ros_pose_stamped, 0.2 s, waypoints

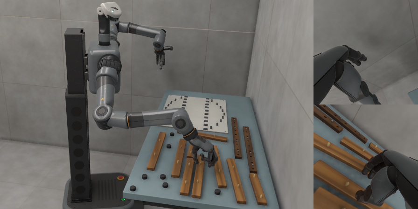R 452 -661 49, 3 -1 -100, 93 -36 3, 40, tips 17 19 123, 26 75 125, 6 75 124, -13 40 67. L 462 449 167, 0 0 -100, -26 -97 0, 96, tips 17 13 122, 29 -106 123, 6 -107 125, -18 -107 121. Base. Camera 20 -1840 814, 17 91 -38, 99 -16 4
right_pose: {position: {x: 0.4523, y: -0.6615, z: 0.0494}, orientation: {x: 0.824, y: 0.567, z: 0.009, w: 0.012}}
right_gripper: {position: 0.0398}
right_thumb: {thumb_x: 0.0170, thumb_y: 0.0187, thumb_z: 0.1235}
right_index: {index_x: 0.0261, index_y: 0.0750, index_z: 0.1245}
right_middle: {middle_x: 0.0056, middle_y: 0.0750, middle_z: 0.1241}
right_ring: {ring_x: -0.0131, ring_y: 0.0401, ring_z: 0.0667}
left_pose: {position: {x: 0.4615, y: 0.4490, z: 0.1669}, orientation: {x: -0.991, y: 0.131, z: 0.000, w: 0.000}}
left_gripper: {position: 0.0960}
left_thumb: {thumb_x: 0.0169, thumb_y: 0.0126, thumb_z: 0.1220}
left_index: {index_x: 0.0291, index_y: -0.1060, index_z: 0.1235}
left_middle: {middle_x: 0.0056, middle_y: -0.1069, middle_z: 0.1246}
left_ring: {ring_x: -0.0180, ring_y: -0.1070, ring_z: 0.1210}
base: {forward: 0.0000, left: 0.0000, turn_left: 0.000}

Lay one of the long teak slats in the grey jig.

right_pose: {position: {x: 0.4524, y: -0.6616, z: 0.0493}, orientation: {x: 0.824, y: 0.567, z: 0.009, w: 0.012}}
right_gripper: {position: 0.0402}
right_thumb: {thumb_x: 0.0171, thumb_y: 0.0183, thumb_z: 0.1235}
right_index: {index_x: 0.0258, index_y: 0.0752, index_z: 0.1243}
right_middle: {middle_x: 0.0056, middle_y: 0.0752, middle_z: 0.1242}
right_ring: {ring_x: -0.0131, ring_y: 0.0402, ring_z: 0.0672}
left_pose: {position: {x: 0.4619, y: 0.4487, z: 0.1671}, orientation: {x: -0.992, y: 0.129, z: 0.000, w: 0.000}}
base: {forward: 0.0001, left: 0.0000, turn_left: 0.000}
